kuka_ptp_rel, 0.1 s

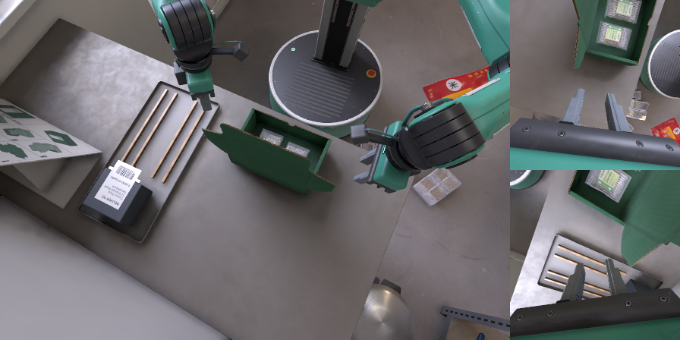R joints 104 28 -86 77 -86 101 -77, 689 -157 991, 10 -3 -99, 80 60 6, 32. L joints 92 32 -64 67 -87 105 -51, 719 225 998, 2 -26 -97, -100 -3 -1, 33. Torso joints 464. Base. Camera 967 138 1588, -26 -19 -95, -41 91 -7

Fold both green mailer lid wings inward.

R: PTP_REL {A1 0.10, A2 -0.94, A3 0.15, A4 -3.80, A5 1.26, A6 0.79, A7 6.29}
L: PTP_REL {A1 2.23, A2 -3.23, A3 -4.36, A4 -4.98, A5 0.22, A6 -0.43, A7 -3.01}
